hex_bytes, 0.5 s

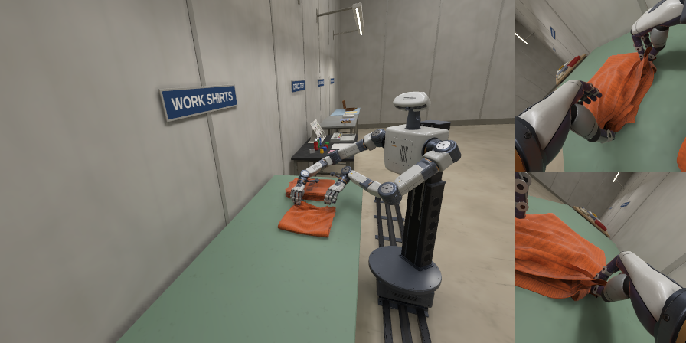R 197 750 1410, -22 88 -42, -41 -47 -78, 2, tips 17 34 126, 23 51 126, 8 52 127, -13 47 122, -27 49 109. L 392 730 1350, -27 94 -20, 75 34 57, 76, tips 15 -1 124, 21 -92 126, 4 -92 125, -13 -93 122, -27 -90 109. Base. Camera 795, -4 33 94, 99 11 0

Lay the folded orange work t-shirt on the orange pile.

800800800800800800FFF8008008008008008008008008008008008008008008008027DA7A179D7EC7C2352800800800800800800800800800800800800800800800800800800
